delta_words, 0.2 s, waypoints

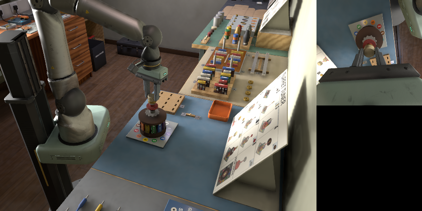R -27 530 837, 0 100 0, -81 0 58, 31. Base. Camera 703, 0 57 82, 100 1 0

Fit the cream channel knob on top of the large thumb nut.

R tipaway 0 close 14 B500500500
